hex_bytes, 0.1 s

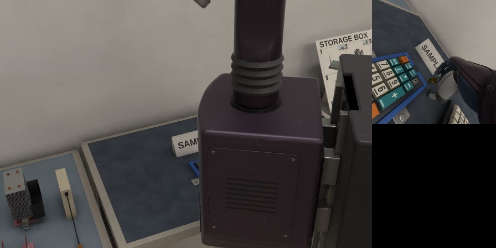R 82 712 1049, -2 100 4, -70 -4 71, 5, tips 15 25 90, 15 49 92, 5 36 57, -9 35 51, -18 34 46. Base. Camera 758, -2 52 85, 100 4 0

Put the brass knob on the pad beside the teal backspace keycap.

8397F481D800800800FFF800800800800800800800800800800800800800800800800800800
